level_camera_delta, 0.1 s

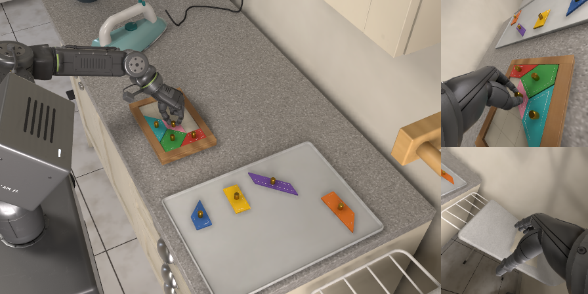R 220 752 262, 0 100 0, 93 0 37, 81, tips 13 -10 103, 18 89 104, 3 90 105, -11 90 102, -24 88 86. L -129 987 1008, 0 100 0, -98 0 18, 1, tips 13 -31 104, 13 -52 105, 6 -37 56, -8 -35 50, -18 -34 45. Base. Camera 1937, 0 73 68, 100 0 0

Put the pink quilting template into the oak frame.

R500500500 L501500500501500499499t499497499i500503499m500500500r500500500l500500500 B500500500
